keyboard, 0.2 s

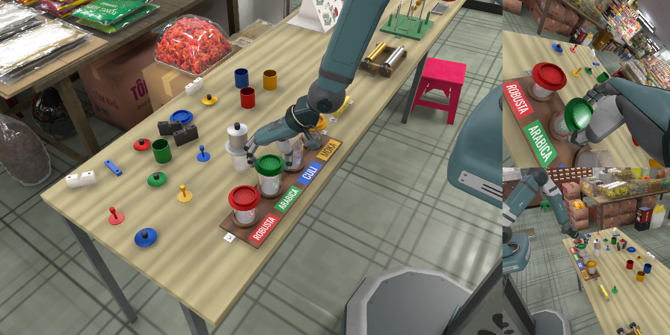R 16 668 669, -1 100 0, -97 -2 25, 70, tips 15 4 124, 24 89 125, 6 89 125. Base. Camera 775, -3 71 70, 100 5 0

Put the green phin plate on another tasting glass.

> f7 x15
